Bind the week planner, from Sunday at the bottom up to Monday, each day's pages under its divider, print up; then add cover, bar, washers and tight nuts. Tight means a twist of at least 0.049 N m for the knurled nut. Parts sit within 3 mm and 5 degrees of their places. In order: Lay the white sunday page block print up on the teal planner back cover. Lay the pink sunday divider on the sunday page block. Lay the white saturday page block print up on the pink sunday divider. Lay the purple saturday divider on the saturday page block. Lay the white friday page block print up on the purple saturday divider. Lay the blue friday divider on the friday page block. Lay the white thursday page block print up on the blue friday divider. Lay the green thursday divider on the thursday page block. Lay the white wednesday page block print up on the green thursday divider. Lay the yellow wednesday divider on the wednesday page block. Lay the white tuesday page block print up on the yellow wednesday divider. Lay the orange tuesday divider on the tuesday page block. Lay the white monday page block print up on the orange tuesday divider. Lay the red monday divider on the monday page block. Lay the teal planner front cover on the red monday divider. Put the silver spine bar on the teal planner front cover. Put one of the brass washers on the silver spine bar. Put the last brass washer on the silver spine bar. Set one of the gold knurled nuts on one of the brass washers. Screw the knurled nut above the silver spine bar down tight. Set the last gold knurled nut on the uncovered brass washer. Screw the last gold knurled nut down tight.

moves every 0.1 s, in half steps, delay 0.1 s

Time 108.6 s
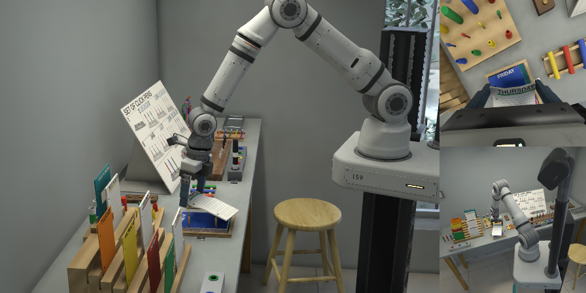C519 R482672633488599502542504590095e545538641

R503504503502508491500
R502502502
hold
hold
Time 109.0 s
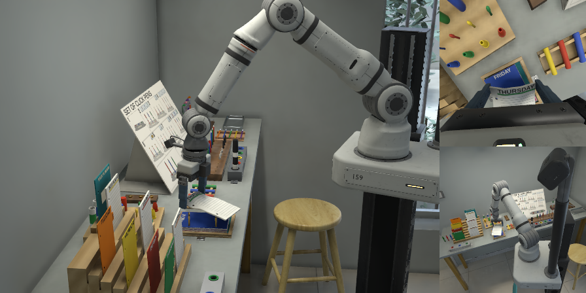C519 R482673634494600504547500588095e543541641

R497500497500496500500
R492502494498490500500
R487502489496482499500
R482502484496476499500
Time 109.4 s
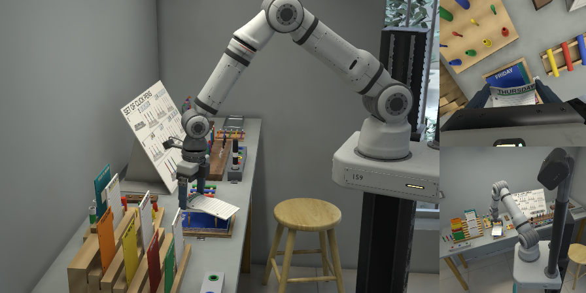C519 R481673633493600502543501590095e543541641

R479502480496474499500
R481504482496474499500
R487502487496480501500
R490502492498486498500
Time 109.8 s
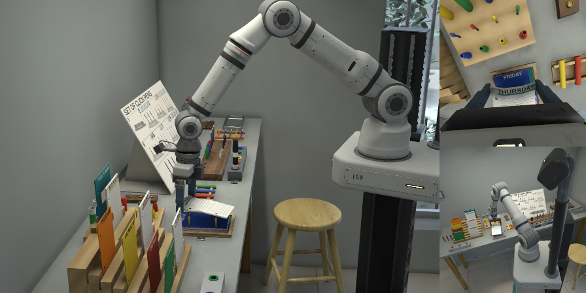C519 R477674629494600498525503597095e541544640

R495506495497490495500
R497510497497492488500
R498512498497492486500
R498512498497492488500
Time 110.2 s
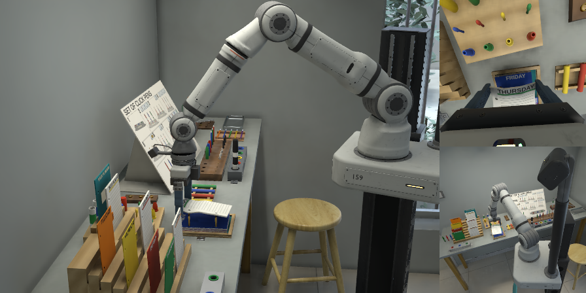C519 R476675628500600496518504598095e539547641

R498510498499490494500
R498506498500490500500
R498504498501492504500
R498502498501494506500
